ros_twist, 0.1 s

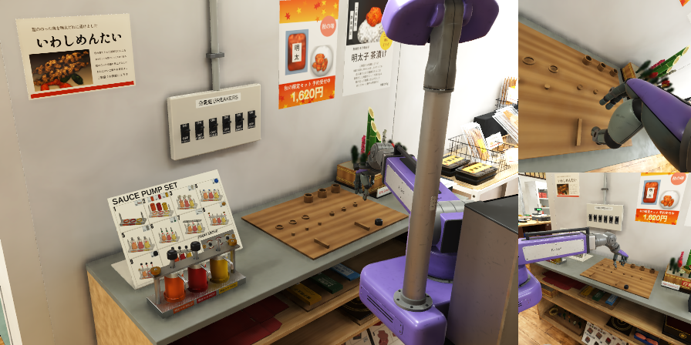R 646 -139 151, 0 1 -100, 98 -19 0, 44, tips 15 17 122, 24 77 123, 7 77 122, -9 31 78, -18 32 70. Base. Camera -859 899 925, 86 -35 -36, -38 -92 0

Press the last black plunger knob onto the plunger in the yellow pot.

twist: {linear: {x: -0.023, y: -0.187, z: -0.127}, angular: {x: 0.00, y: 0.01, z: -0.39}}
gripper: {position: 0.045}
thumb: {thumb_x: 0.000, thumb_y: 0.000, thumb_z: 0.000}
index: {index_x: 0.000, index_y: 0.000, index_z: 0.000}
middle: {middle_x: 0.000, middle_y: 0.000, middle_z: 0.000}
ring: {ring_x: 0.000, ring_y: 0.000, ring_z: 0.000}
little: {little_x: 0.000, little_y: 0.000, little_z: 0.000}
cmd_vel: {linear: {x: 0.000, y: 0.000}, angular: {z: 0.00}}
